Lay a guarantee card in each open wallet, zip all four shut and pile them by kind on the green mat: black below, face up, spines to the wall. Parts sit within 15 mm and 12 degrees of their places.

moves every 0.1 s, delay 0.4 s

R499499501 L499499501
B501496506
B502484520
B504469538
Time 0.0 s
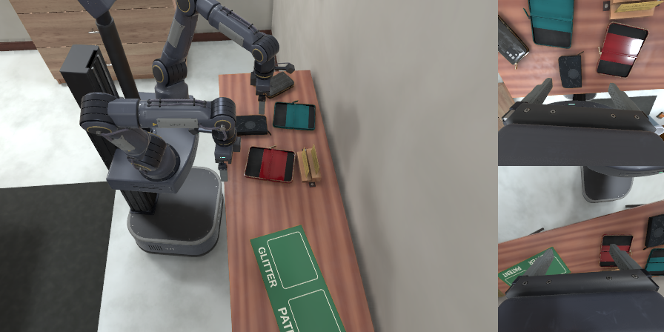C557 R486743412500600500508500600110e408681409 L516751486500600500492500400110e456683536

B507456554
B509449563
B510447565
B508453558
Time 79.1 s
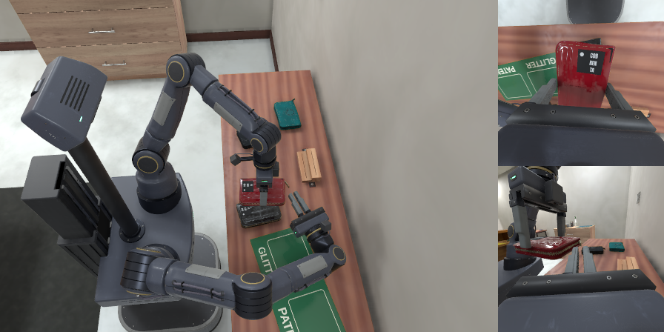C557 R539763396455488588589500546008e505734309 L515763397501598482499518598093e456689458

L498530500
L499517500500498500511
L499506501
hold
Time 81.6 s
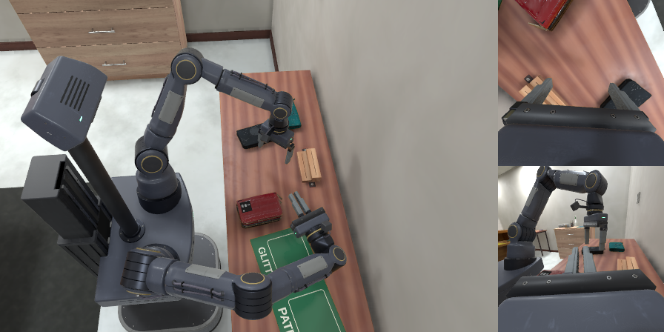C557 R539763396455488588589500546008e505734309 L527779449494599489419502559110e457693467

L515500566506475506500
L515500563506476505500
L512500553505480504500
L509501540504485503500
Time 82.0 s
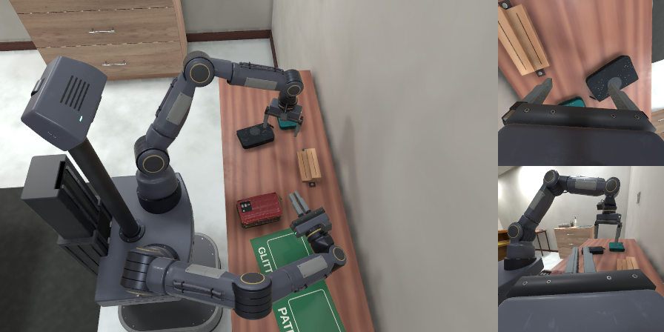C557 R539763396455488588589500546008e505734309 L533778473490599492405493531110e463699471

L508501536503487502500
L507505529503489502500
L503516516
L500521504501498500500
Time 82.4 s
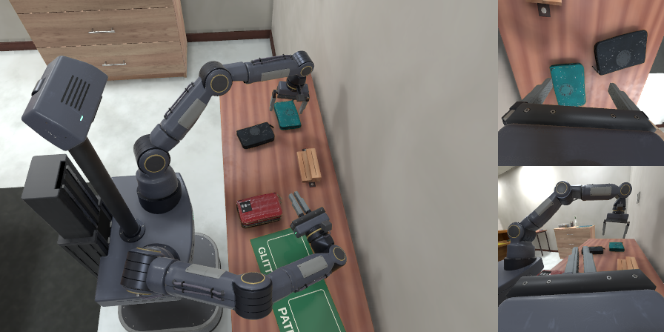C557 R539763396455488588589500546008e505734309 L540779498484599495401484497110e475713475

L499513500
hold
hold
hold
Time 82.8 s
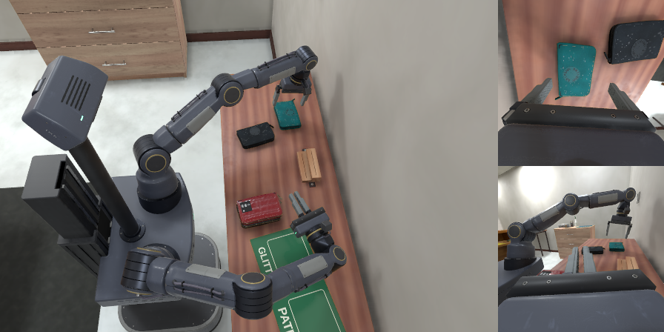C557 R539763396455488588589500546008e505733309 L543784511482598496403481482110e484728477

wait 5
L498499497
hold
hold
hold
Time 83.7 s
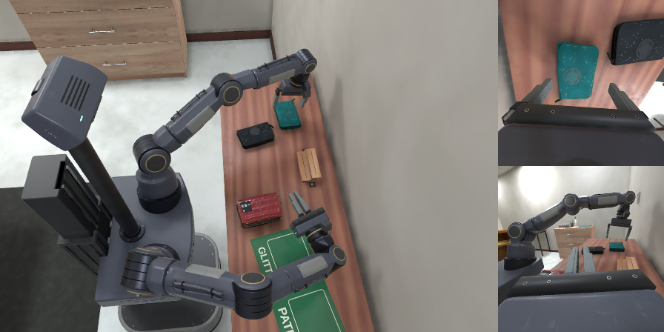C557 R539763396455488588589500546008e505734309 L543786511482598496403482482110e483728477

L500507499
L500516499500501500500
L500524499
L499525499
L499519499
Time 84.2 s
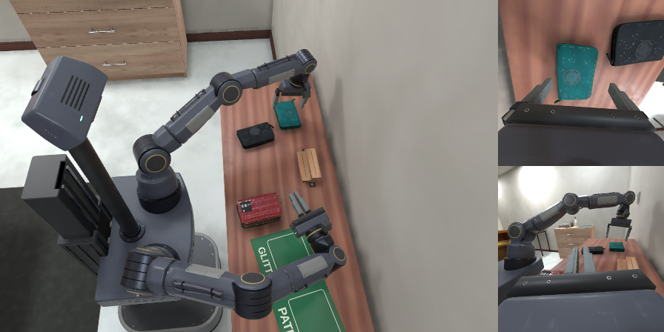C557 R539763396455488588589500546008e505734309 L543786510482598496403482481110e483727477

L498511499500500500472
L499505499
L499502499
hold
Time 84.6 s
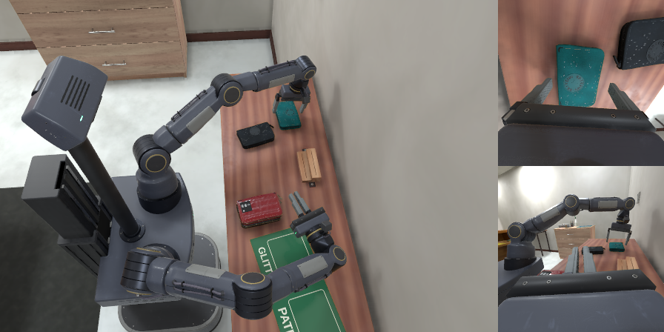C557 R539763396455488588589500546008e505734309 L544794510482598496403481482110e483729478

hold
hold
hold
hold
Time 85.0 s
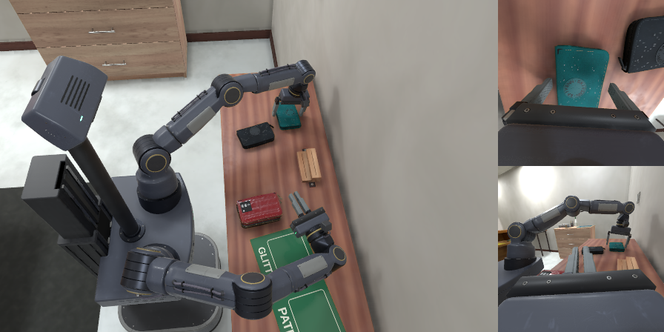C557 R539763396455488588589500546008e505734309 L544798510482598496403481482106e484730478

hold
R498499495500508500508 L498483499501500500504
R497499491500518500500 L498468497500498500500
R495498486501527500500 L497462486500486499500
R495498483501532500500 L497468474500473500500
R495499481500535500500 L496476465500464500500
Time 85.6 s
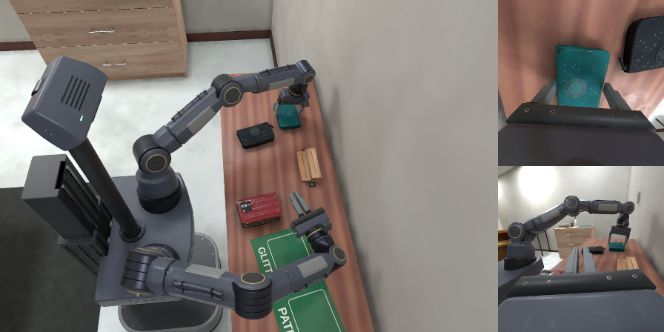C557 R539763396455488588589500546008e505734309 L544798510482598496403481482089e484730478

R495499480499534500500 L496484462500460500500
R495500483499529500500 L496489462500459500500
R496500486500523500500 L497490461500458500500
R498500492500512500500 L498490463500459500500
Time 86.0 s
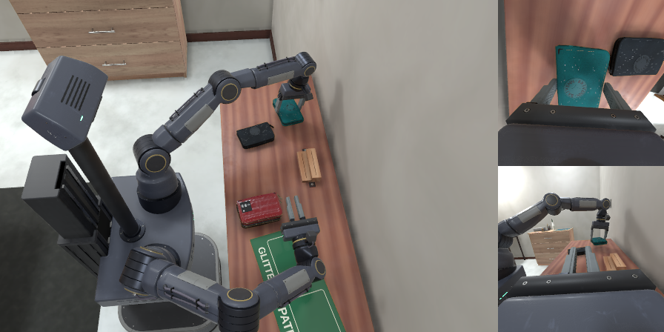C557 R538763393481487597598500519016e495724295 L543787507483598494406482470089e481723476

L497489462500457500500
L497489463499458500500
R499500500500500500500 L497488462499457500500
L497489464500459500500
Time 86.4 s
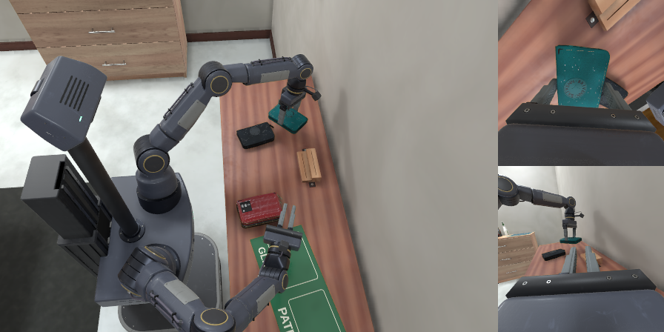C557 R536762385528488595596500472016e482718283 L542780490489598486442482420089e475710472

L497489464500459500500
R499499500 L497489464500459500500
L497489465500459500500
L497489465500459500500
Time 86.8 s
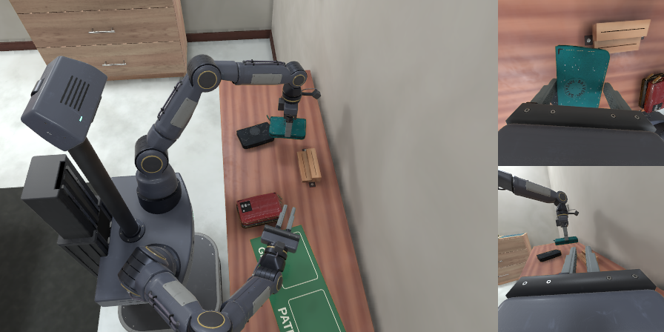C557 R536762384532488594595500468016e481717282 L541776474500598482499482402089e467699466

L497489465499458500500
L496489465499458500500
L496490466500459500500
L496489465500458500500
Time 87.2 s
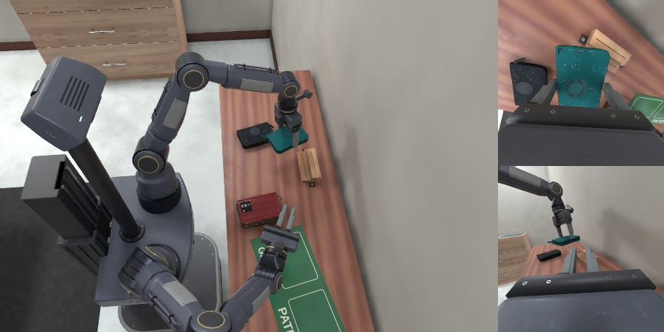C557 R536762384532488594595500468016e481717282 L540772459510598485553482417089e459690458

L496489466500458500500
L495490466500459500500
L495489466500458500500
L495489466500458500500
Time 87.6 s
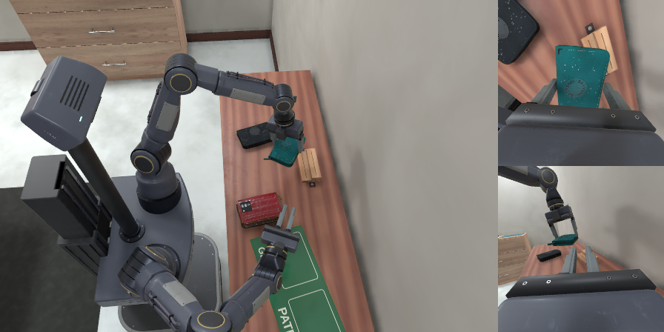C557 R536762384532488594595500468016e481717282 L538768445517598493590482461089e454685449

L495490466500459500500
L495492471500465500500
L496493478500472499500
L497495488500484499500
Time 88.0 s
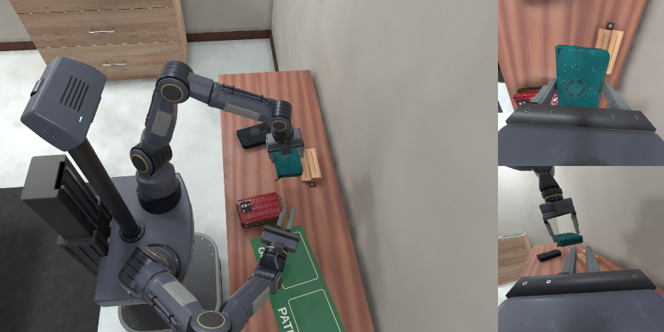C557 R536762384532488594595500468016e482717282 L536764430518598504597482519089e452682438

hold
L499499501499499500500
L499500501
hold
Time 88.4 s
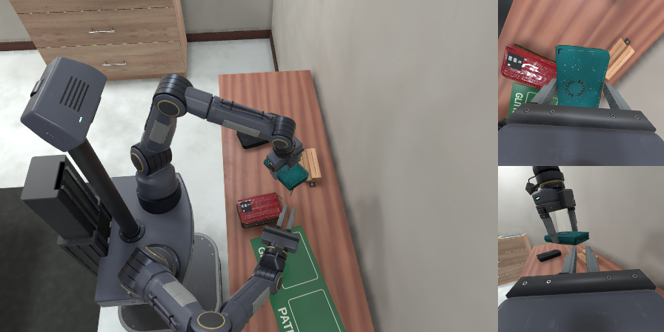C557 R536762384532488594595500468016e482717282 L535761419514598512578482560089e452683426

hold
hold
L499499502
hold
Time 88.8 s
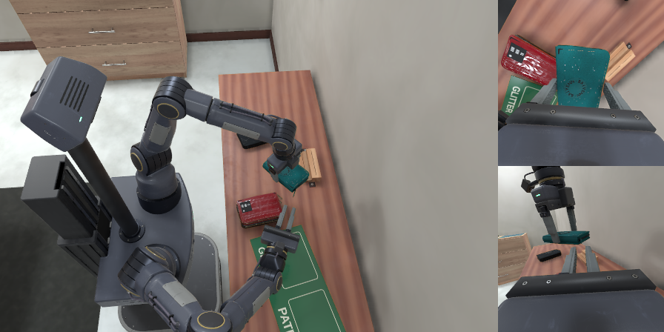C557 R536762384532488594595500468016e481717282 L535760417514598512572482567089e452683425

L499499502
R499499501
hold
hold
R501500507
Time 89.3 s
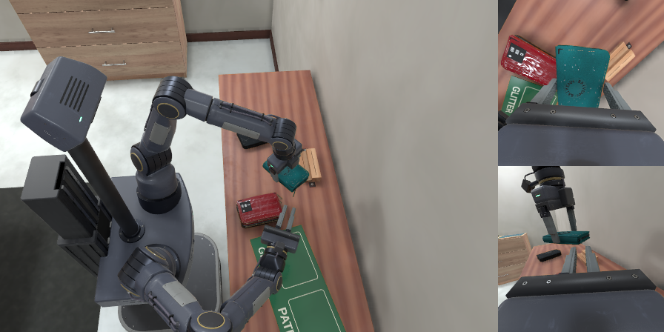C557 R536762384532488594595500468016e481717282 L535760417514598512572482567089e452683425

R503500514
R505500519
R505499521
R504499517
R503498513500500500484
R501499507
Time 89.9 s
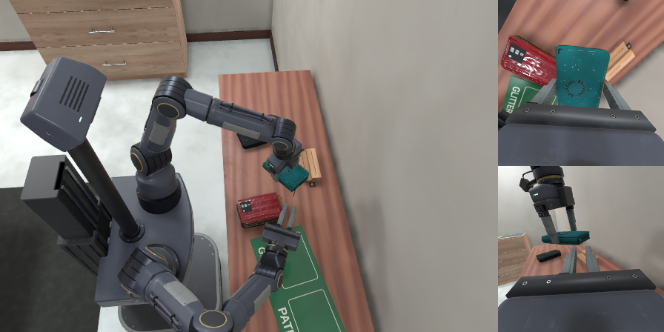C557 R537763386532488594595500468016e483718283 L535760417514598512572482567089e452683425

hold
R499501500
R499500500
hold
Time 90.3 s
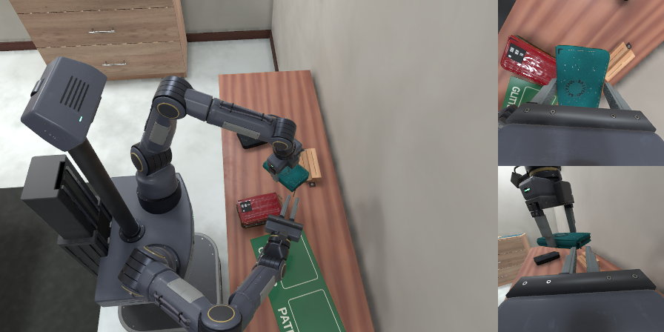C557 R539762393532488594595500468016e488721287 L535760417514598512572482567089e452683425

hold
hold
hold
R504500505 L497499499
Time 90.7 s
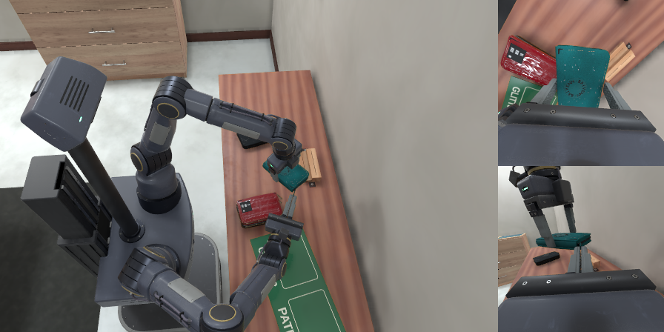C557 R539763394532488594595500468001e488721287 L535760417513598513572482567089e452683425

R510500511 L496499498
R516500517 L494499496
R518499518 L494499496500502500500
R513499511500498500500 L493499495500509500500
R506499500500494500500 L492499494500519500500
R497499489500491500500 L491499494500528500500
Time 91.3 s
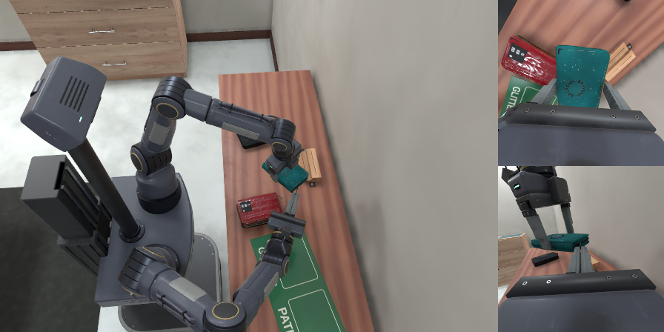C557 R542763397532488594595500468001e490722288 L534760417514598513571481568089e452683425

R489498483500489500500 L492499496500533500500
R484499482500489500500 L492499495500534500500
R483499483500488500500 L492499494500534500500
R481499485500488500500 L492499494500534501500
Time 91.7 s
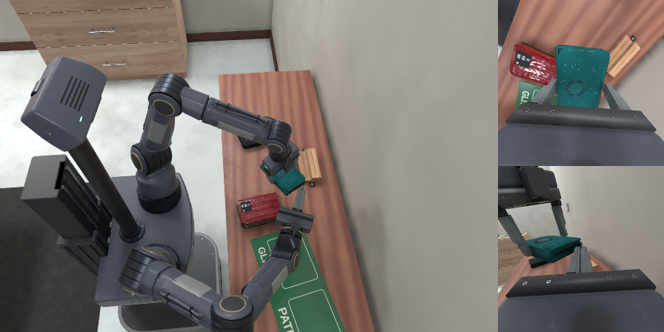C557 R547763400527488596596500473001e494724292 L532760414516598510582481554089e449682426

R480499487500488500500 L492499494499534501500
R479499490500489500500 L492499495499535501500
R479499494500489500500 L492499494499533500500
R488499506501492500500 L492499494500524500500
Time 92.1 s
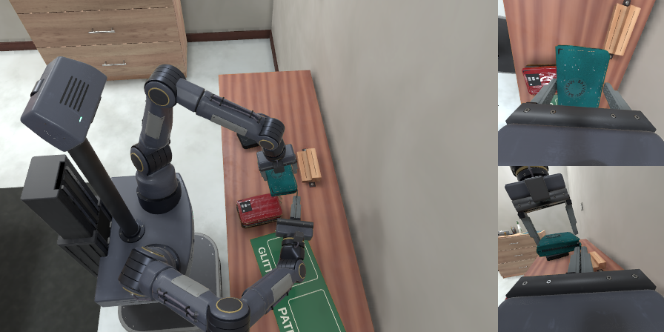C557 R541763393510488599599500490001e491722291 L529760412519598502598481511089e446680433

R498498519 L492499493500512500500
R506498529 L492499492499504501500
R508498530500500500500 L492499495
R508499530 L493499495
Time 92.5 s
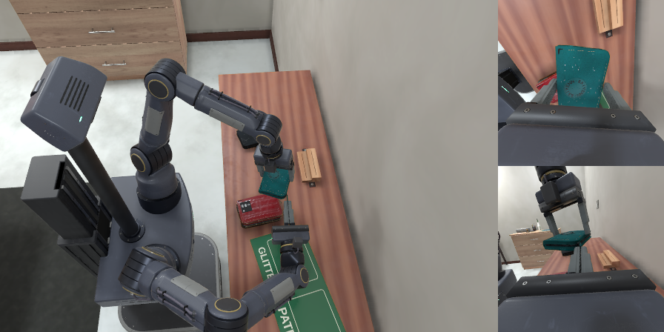C557 R534763389496488599600500504001e490721290 L527760410518598495594481471089e445680439

R509499528 L493500495500502500500
R508499519500498500500 L492500495500509500500
R508499507500495500500 L492499494500517501500
R507499494500492500500 L491500494500526501500
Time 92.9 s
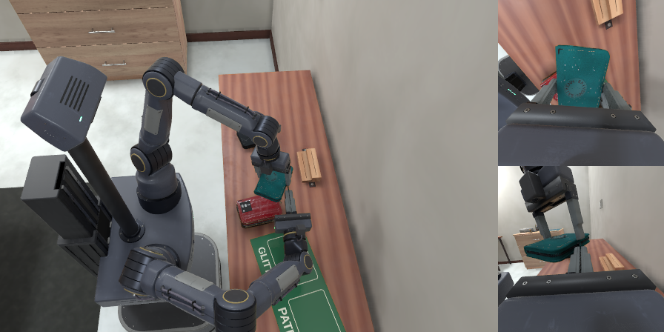C557 R536763400492488599600500508001e495723296 L524760408517598493590481461089e444680440

R504499484500489500500 L492500495500531500500
R501499479500488500500 L492499494500534501500
R499499478500488500500 L492499494500535501500
R496499477500489500500 L492500494500535501500
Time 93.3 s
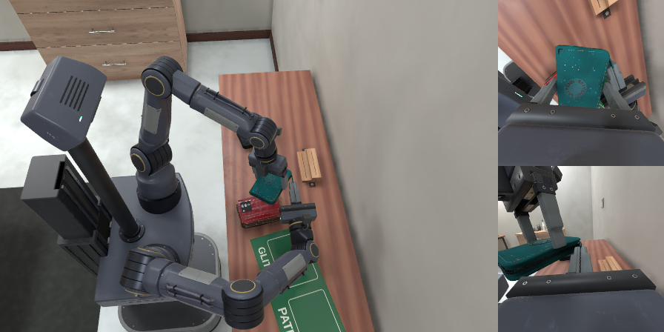C557 R539763407489488599599500511001e500726302 L522760405516598490585481450089e443680441

R493499478500489500500 L492500494500534501500
R491499478501488500500 L492499494500534501500
R490499483501489500500 L492500494500532500500
R490499498500492500500 L492500494500523500500
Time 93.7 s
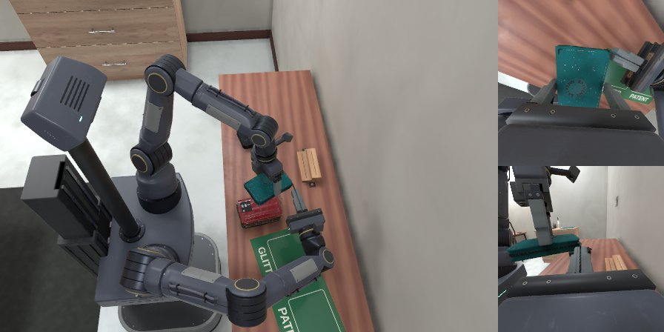C557 R540763398471488595596500529001e502729304 L519760403510598484548481414089e445681444

R491498516500496500500 L492499494500513501500
R491498528 L493499493
R494499528 L493499495
R495499522 L494500496
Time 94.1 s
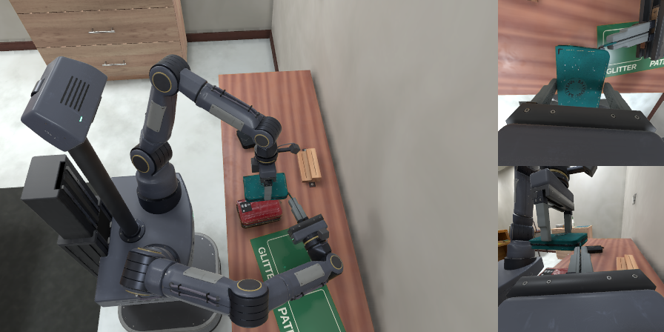C557 R537763391457488589590500543001e503731304 L517760401502598482506482402089e448682445

R497499514500500500510 L496500497
R498499506500500500508
hold
L497499499499501500500
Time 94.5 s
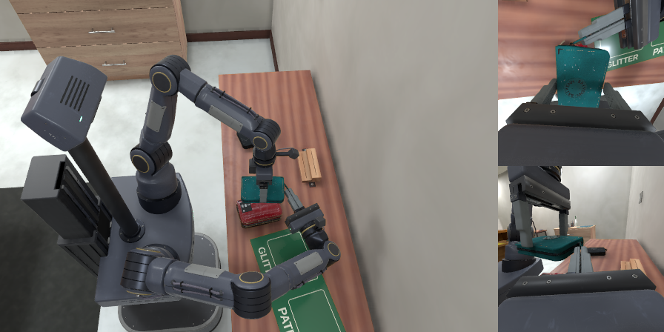C557 R535763401455488588589500546001e505732309 L514760399500598482499482402089e448682445

hold
hold
hold
hold
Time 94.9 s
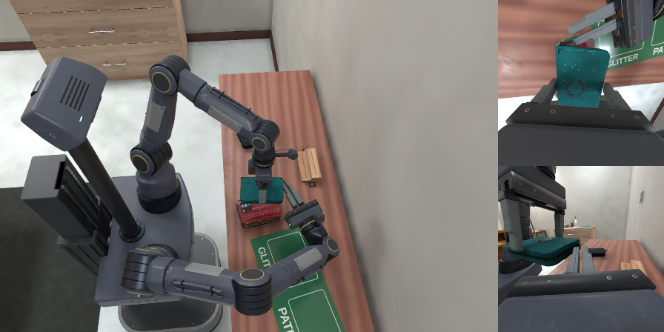C557 R534763403454488588589500546005e505732311 L514760398500598482499482402089e448682445

hold
R502499495
R504499490
R507500485
R507500483499500499540 L499500502
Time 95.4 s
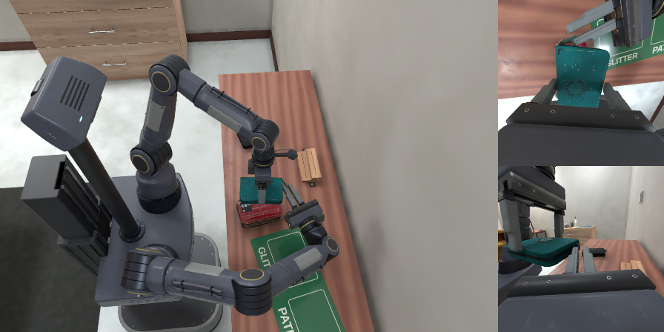C557 R534763403455488588589500546008e505732311 L514760398500598481498481402089e447682445

R500503489496498491540 L498504516500498500500
R491506497493496482540 L497508532500496500500
R483510504489494473540 L496512549500494500500
R481514504486493466540 L496516560500492500500
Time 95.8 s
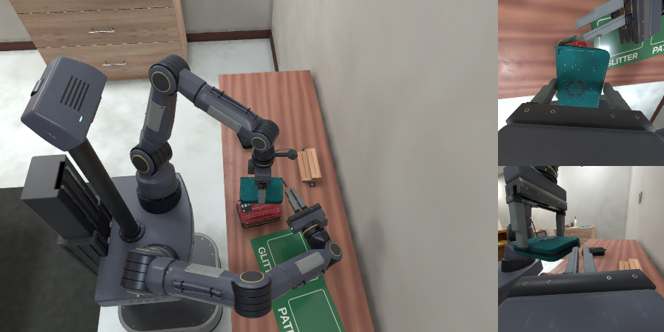C557 R537763399455488588589500546008e505732310 L514760398500598481498481402089e447682445

R481514503484492463540 L496518564500492500500
R481514502483492462540 L495518565501492500500
R482514502484492463540 L495517564501492500500
R483514501484491463527 L495518565500492500500
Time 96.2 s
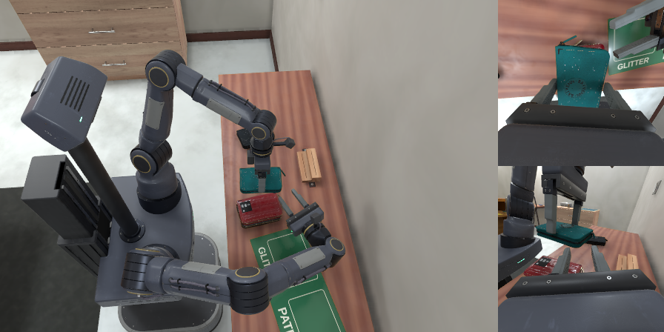C557 R533766398450513585583481552047e503726310 L513765413500598481505481402089e444682450

R483513499482485468500 L495518564500492500500
R483511498479479473500 L495518564501492500500
R483511498477476475500 L496518565501492500500
R483510497477476476500 L496518563500492500500
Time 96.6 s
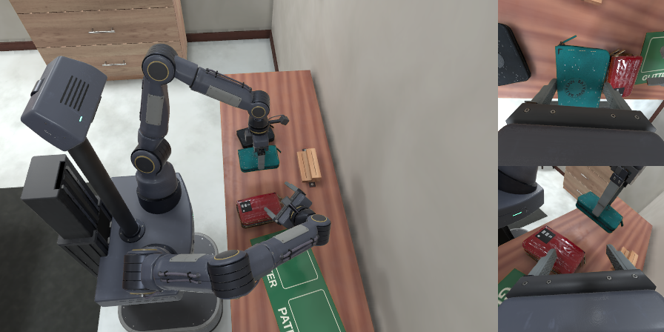C557 R526773399460557571559456568105e493709314 L512772440503598481516481403089e439682457

R483510497477476476500 L496521558500492500500
R485509497478476476500 L496523549501493499500
R488506498481479479500e484489523 L498520529e516508506
R491504498485484484500 L499514509501499500521
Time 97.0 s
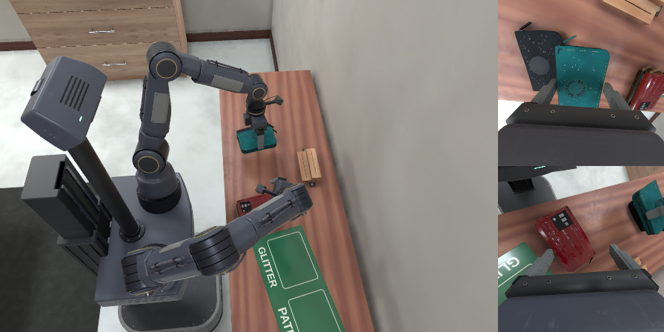C557 R520777398470585544524462589110e484697324 L511779463504598482526481405089e441684461

R494502498491491491500 L500506498
R497501498497497496500 L499501498
hold
hold
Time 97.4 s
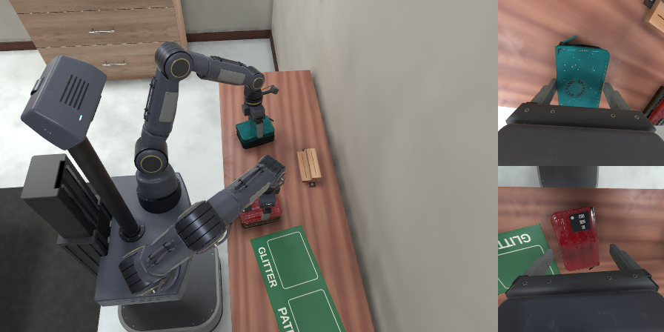C557 R514781398495600505481494598110e476691335 L510789484506598482534481408089e447688466

hold
hold
hold
hold
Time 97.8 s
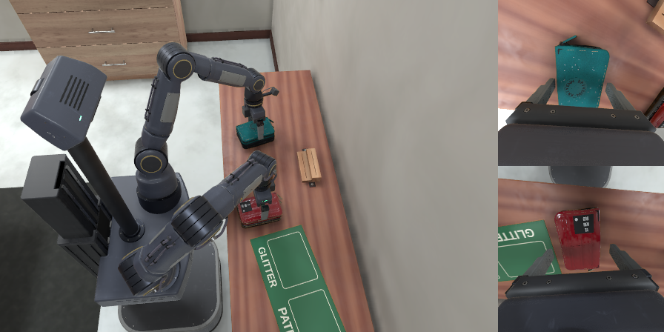C557 R513782398501600500476500597110e474689338 L510791483506598483534482408099e448688466

hold
R500499498 L499499498
hold
R499500498 L500499498
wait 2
R499507499 L499500499503500501500
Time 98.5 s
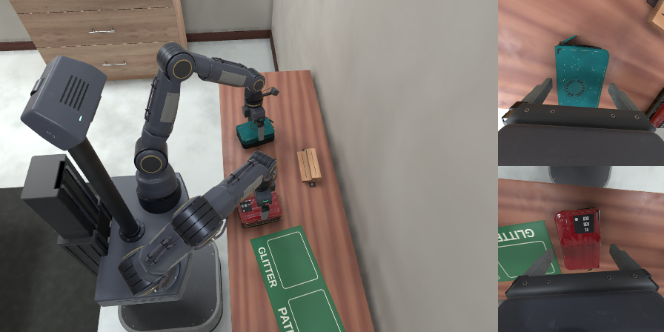C557 R513782397500600500476500597110e474689338 L510791483506598483534482408110e448688465

R498516499500499500500 L498501499507500503500
R498525499 L499503499511500504500
R498529499 L499506499513500504500
R499530499 L499515499510500503500
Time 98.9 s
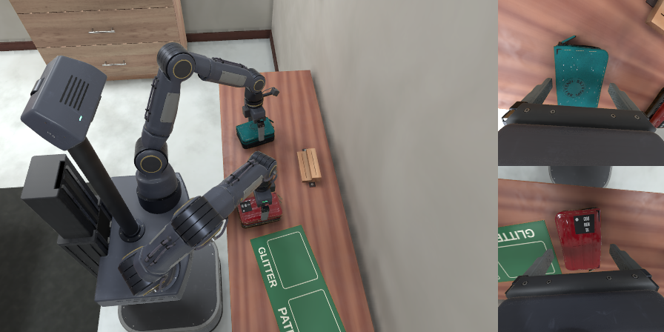C557 R513782397500600500476500597110e474689338 L511791483506598483534482408110e448688465

R499527499 L499521499
R499518499 L499518500
R499511499500500500475 L499511499500500500471
R499505499 L499505499
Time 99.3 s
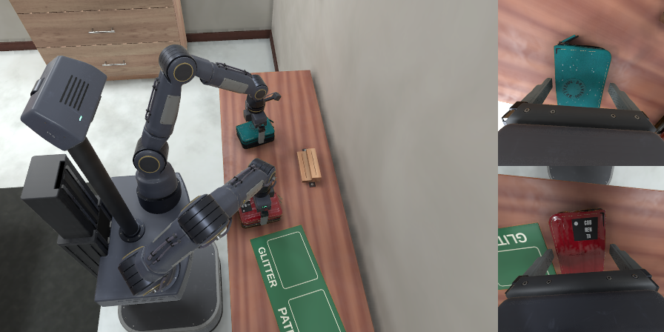C557 R512793397500600500475500597110e477692340 L510793483501600498535498406110e450687462

R499503499 L499503499
hold
hold
hold
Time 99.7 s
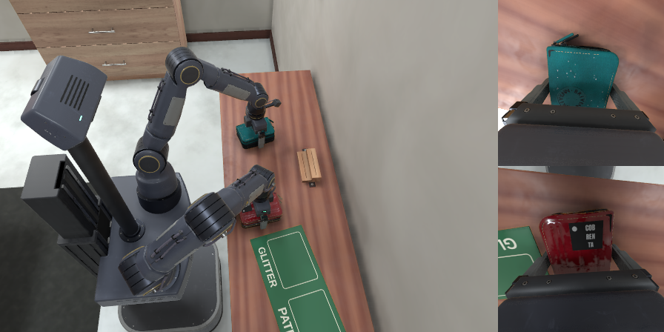C557 R512800397500600500475500597110e480694343 L510800483500600500535500406110e455689462

hold
hold
hold
hold
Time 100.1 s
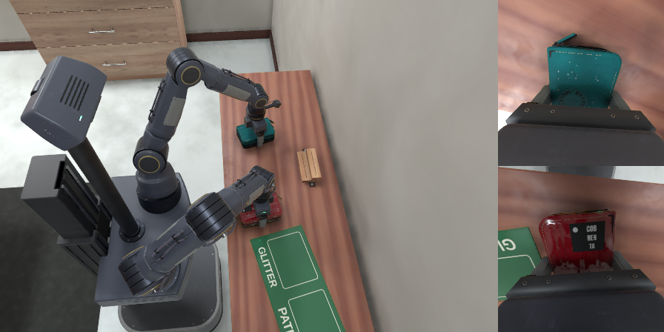C557 R512801397500600500475500597092e480695343 L511800483500600500535500406088e455690462

R499498500
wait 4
R500482500 L499484499
R501467496500502500500 L500470496500501500500
R509464478500510499500 L505465479500507500500
R519475457500520500500 L509473460500514500500
R528487442501527500500 L514484444500520500500
R530495437501530500500 L515493437500522500500
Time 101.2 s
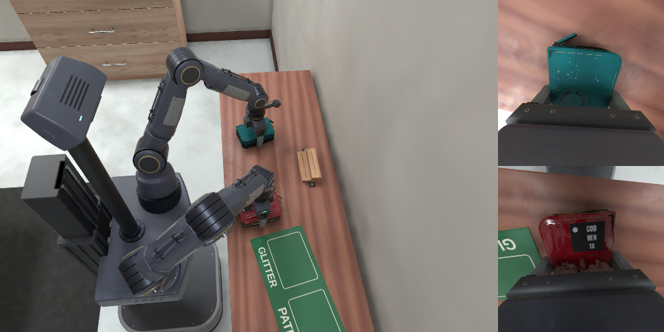C557 R512799397500600500475500597092e480694343 L510799483500600500535500406088e454689461

R530499436500531500500 L514499435500523500500
R528499438499530500504 L514499437500523500500
R529498437499530500500 L514498437500523499500
R530498436500531500500 L515498436500523499500
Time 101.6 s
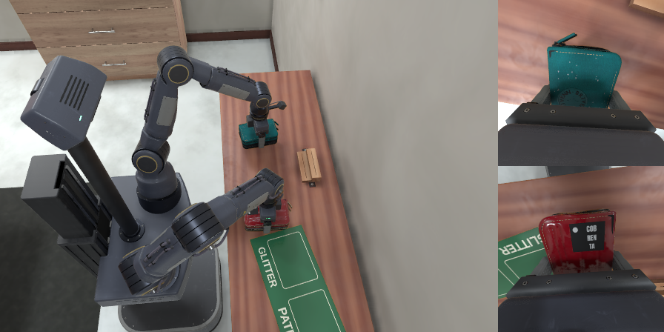C557 R519788383500600500499500600092e474689332 L513788470500600500519500402088e449685458

R529499437500530499500 L514499437499523500500
R530499437500530499500 L514499437499523500500
R529499438499530500500 L514499438500522500500
R530498436499531500500e515514485 L515499436500523499500
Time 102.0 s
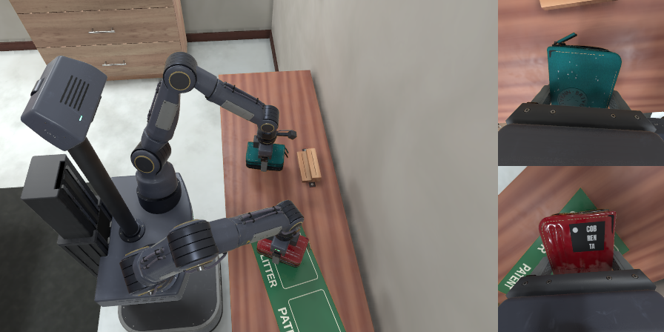C557 R531788357500600500542500591092e473689323 L519788443500600500485500401088e454686451

R530499437500531499500 L515499437500523500500
R527501441500529499500 L514499437499523500500
R517511462500518500500 L514499438499523500500
R508519483499508500500 L514499438499523499500
